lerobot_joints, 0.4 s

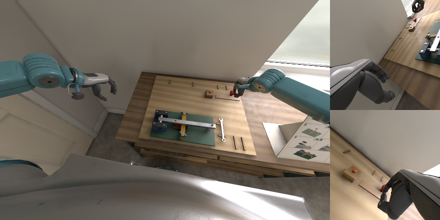R joints 72 49 -81 86 44 -55 55, 602 -308 108, 1 0 -100, 99 -11 1, 0, tips 18 36 106, 19 57 108, 6 45 63. L joints 100 88 -105 131 63 -48 33, 411 320 199, 0 0 -100, -94 34 0, 33, tips 15 -23 124, 23 -70 126, 7 -71 126. Torso joints 326. Base. Camera 130 12 588, 53 9 -84, 17 -99 0
{"right_j1.pos": 72.0, "right_j2.pos": 49.4, "right_j3.pos": -80.6, "right_j4.pos": 85.9, "right_j5.pos": 44.3, "right_j6.pos": -54.6, "right_j7.pos": 55.1, "right_grip.pos": 0, "right_thumb_x.pos": 17.6, "right_thumb_y.pos": 35.8, "right_thumb_z.pos": 105.7, "right_index_x.pos": 18.9, "right_index_y.pos": 56.6, "right_index_z.pos": 107.8, "right_middle_x.pos": 6.4, "right_middle_y.pos": 44.8, "right_middle_z.pos": 62.8, "left_j1.pos": 100.0, "left_j2.pos": 87.6, "left_j3.pos": -105.3, "left_j4.pos": 131.1, "left_j5.pos": 62.9, "left_j6.pos": -48.2, "left_j7.pos": 33.0, "left_grip.pos": 35, "left_thumb_x.pos": 15.1, "left_thumb_y.pos": -22.6, "left_thumb_z.pos": 124.4, "left_index_x.pos": 23.5, "left_index_y.pos": -70.4, "left_index_z.pos": 125.7, "left_middle_x.pos": 6.7, "left_middle_y.pos": -71.3, "left_middle_z.pos": 125.7, "t1.pos": 326.3, "forward.pos": 0.0, "left.pos": 0.0, "turn_left.pos": 0.0}

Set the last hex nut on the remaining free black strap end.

{"right_j1.pos": 68.8, "right_j2.pos": 47.8, "right_j3.pos": -80.6, "right_j4.pos": 103.2, "right_j5.pos": 36.4, "right_j6.pos": -64.6, "right_j7.pos": 65.4, "right_grip.pos": 0, "right_thumb_x.pos": 17.9, "right_thumb_y.pos": 41.5, "right_thumb_z.pos": 102.9, "right_index_x.pos": 19.9, "right_index_y.pos": 50.5, "right_index_z.pos": 104.5, "right_middle_x.pos": 6.4, "right_middle_y.pos": 44.9, "right_middle_z.pos": 62.8, "left_j1.pos": 100.0, "left_j2.pos": 87.6, "left_j3.pos": -105.2, "left_j4.pos": 131.2, "left_j5.pos": 62.9, "left_j6.pos": -48.2, "left_j7.pos": 33.0, "left_grip.pos": 35, "left_thumb_x.pos": 15.0, "left_thumb_y.pos": -22.3, "left_thumb_z.pos": 124.4, "left_index_x.pos": 23.4, "left_index_y.pos": -70.4, "left_index_z.pos": 125.7, "left_middle_x.pos": 6.6, "left_middle_y.pos": -71.5, "left_middle_z.pos": 125.7, "t1.pos": 326.3, "forward.pos": 0.1, "left.pos": 0.2, "turn_left.pos": 0.0}
